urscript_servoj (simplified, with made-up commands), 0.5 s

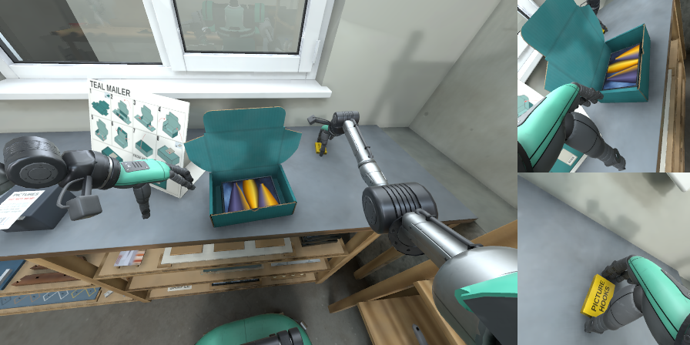R joints 60 22 -5 45 11 -60 11, 711 -430 794, 1 0 -100, 93 -37 1, 81, tips 15 0 126, 20 94 127, 4 97 126, -13 99 122, -28 99 105. L joints 59 68 -52 127 80 -57 -4, 442 136 903, 4 -5 -100, -56 83 -7, 96, tips 15 12 123, 21 -105 124, 4 -106 125, -12 -107 121, -29 -104 102. Torso joints 208. Base. Head -12 36. Camera 156 -16 1258, 68 -16 -71, -20 -98 3
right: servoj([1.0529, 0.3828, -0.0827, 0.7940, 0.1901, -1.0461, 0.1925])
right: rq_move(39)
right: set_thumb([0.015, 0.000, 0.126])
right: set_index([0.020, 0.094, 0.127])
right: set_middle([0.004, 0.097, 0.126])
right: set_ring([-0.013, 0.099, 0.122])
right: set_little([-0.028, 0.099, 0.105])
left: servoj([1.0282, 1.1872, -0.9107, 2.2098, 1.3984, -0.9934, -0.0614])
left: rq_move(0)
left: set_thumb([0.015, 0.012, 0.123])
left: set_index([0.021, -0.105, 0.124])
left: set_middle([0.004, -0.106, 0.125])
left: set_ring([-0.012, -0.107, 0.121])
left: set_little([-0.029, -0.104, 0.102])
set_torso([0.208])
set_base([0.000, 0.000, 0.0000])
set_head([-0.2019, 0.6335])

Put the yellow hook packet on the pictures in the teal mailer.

right: servoj([1.0505, 0.3825, -0.0835, 0.7995, 0.1882, -1.0467, 0.1942])
right: rq_move(46)
right: set_thumb([0.015, 0.002, 0.125])
right: set_index([0.020, 0.095, 0.126])
left: servoj([1.0303, 1.1834, -0.9110, 2.2073, 1.3978, -0.9965, -0.0608])
left: rq_move(1)
left: set_index([0.021, -0.106, 0.124])
left: set_little([-0.029, -0.105, 0.102])
set_base([0.000, 0.000, 0.0002])
